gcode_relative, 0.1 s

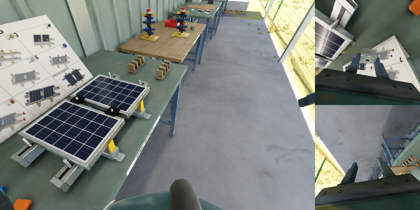R 438 -351 262, 51 0 -86, -2 100 -1, 60. L 324 585 151, 46 16 -87, -30 96 2, 40. Base. Head 8 43. Camera 111 12 507, 72 11 -68, 15 -99 0

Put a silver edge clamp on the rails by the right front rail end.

T2 G91 G1 X14.4 Y-22.9 Z4.0 A-0.1 B0.1 C-2.0 S0.3
